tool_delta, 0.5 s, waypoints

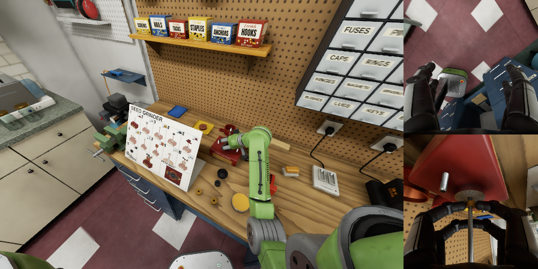R 136 545 500, -29 74 61, -90 1 -43, 13, tips 18 -14 131, 18 15 131, -18 6 130, -18 -6 130. L -678 541 -2, 0 100 0, -25 0 97, 126, tips 18 74 147, 18 -74 147, -18 -74 147, -18 74 147. Base. Head -6 44. Camera 640, 0 70 71, 100 0 0

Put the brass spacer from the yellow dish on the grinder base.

R506501507500500500487t500505497i500493497m500495497r500505497 L500500500 B499499500
